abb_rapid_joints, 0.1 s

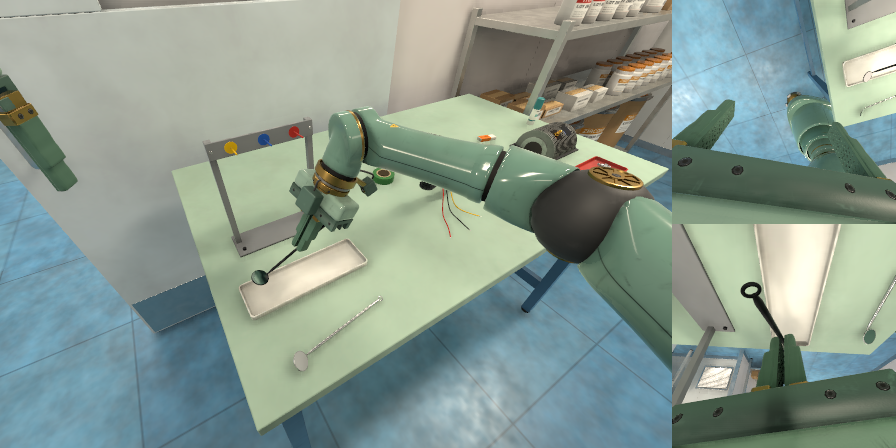R joints 96 5 -89 60 -95 88 -110, 550 70 915, -20 43 -88, -72 -67 -17, 4. L joints -1 136 20 104 164 -98 54, 439 355 1125, 0 0 -100, 0 -100 0, 110. Torso joints 256. Camera 184 2 1296, 74 1 -68, 2 -100 0
T_ROB_R: MoveAbsJ [96.4,5.0,-88.8,60.3,-95.4,88.4,-110.0], vmax, fine, tool0;
T_ROB_R: g_MoveTo 3.7;
T_ROB_L: MoveAbsJ [-1.2,135.7,20.0,103.9,163.9,-98.5,54.3], vmax, fine, tool0;
T_ROB_L: g_MoveTo 110.0;
Set_torso [256.2];

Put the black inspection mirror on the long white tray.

T_ROB_R: MoveAbsJ [93.7,4.6,-87.4,54.8,-91.6,91.2,-111.4], vmax, fine, tool0;
T_ROB_R: g_MoveTo 0.0;
